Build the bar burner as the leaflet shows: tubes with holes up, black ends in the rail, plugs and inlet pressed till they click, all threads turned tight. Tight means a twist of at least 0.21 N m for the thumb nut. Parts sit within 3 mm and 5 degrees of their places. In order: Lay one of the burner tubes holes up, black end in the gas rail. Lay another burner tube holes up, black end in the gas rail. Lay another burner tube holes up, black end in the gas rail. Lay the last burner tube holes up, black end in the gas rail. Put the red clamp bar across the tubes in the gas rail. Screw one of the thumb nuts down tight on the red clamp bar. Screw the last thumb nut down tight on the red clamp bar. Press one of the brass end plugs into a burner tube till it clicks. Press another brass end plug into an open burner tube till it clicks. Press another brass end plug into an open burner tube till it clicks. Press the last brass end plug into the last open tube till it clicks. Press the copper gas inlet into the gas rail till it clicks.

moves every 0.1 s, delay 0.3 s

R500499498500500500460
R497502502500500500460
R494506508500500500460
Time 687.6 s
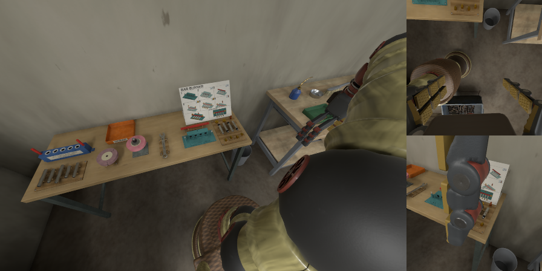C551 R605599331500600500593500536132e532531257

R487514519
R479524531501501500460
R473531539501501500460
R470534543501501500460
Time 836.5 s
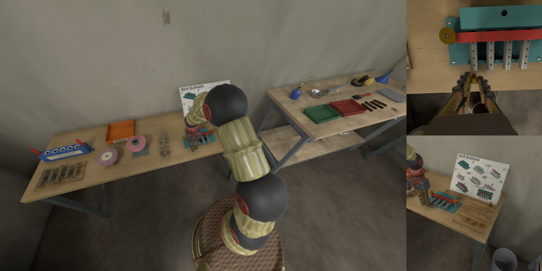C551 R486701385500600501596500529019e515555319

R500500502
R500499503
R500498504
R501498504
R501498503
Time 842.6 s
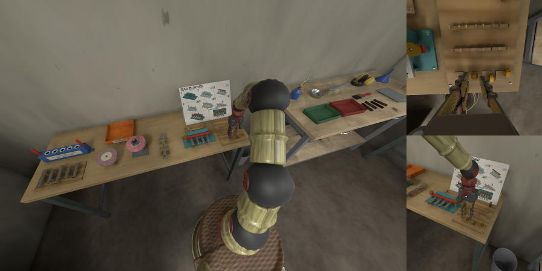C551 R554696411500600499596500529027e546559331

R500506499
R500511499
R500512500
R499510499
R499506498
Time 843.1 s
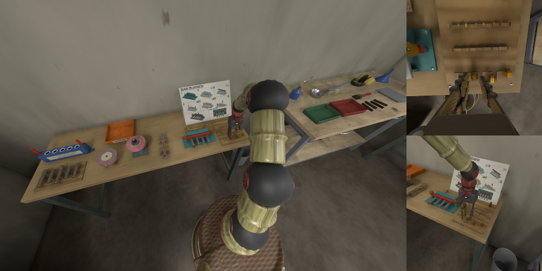C551 R555699411500600499596500529027e546560333

R499502498501500500500
hold
hold
R500498499500500500473
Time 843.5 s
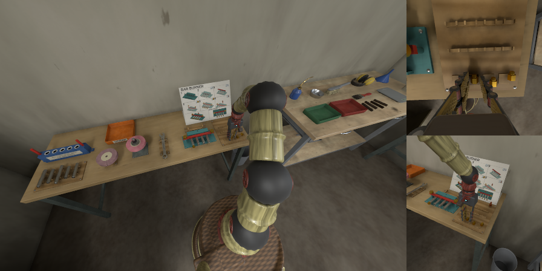C551 R554703411500600499596500529027e546562334

hold
hold
hold
hold
hold
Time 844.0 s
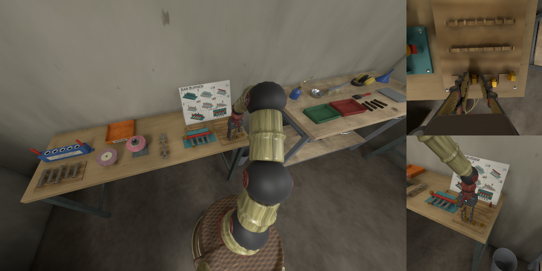C551 R555703411500600499596500529027e547562334

hold
hold
hold
hold
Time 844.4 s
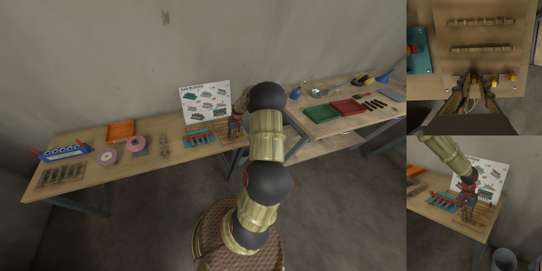C551 R555703411500600499596500529019e547562334

R499492498
R496486497
R484484493
R470485487
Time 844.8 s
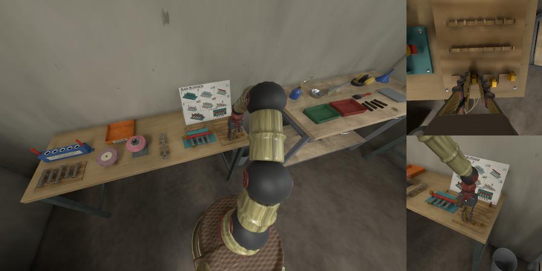C551 R555703411500600499596500529019e546561334

R456488482
R446491479500500501500
R441493476
R441493476500500501500
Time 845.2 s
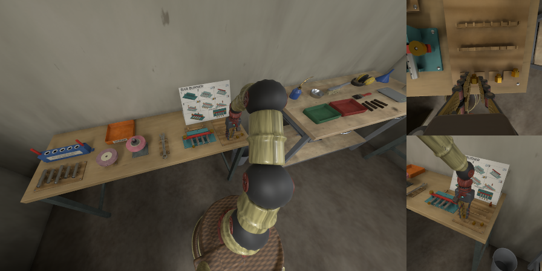C551 R545697407500600500596500529019e540556328

R441493476
R441494477
R446498478500500502500
R453503481
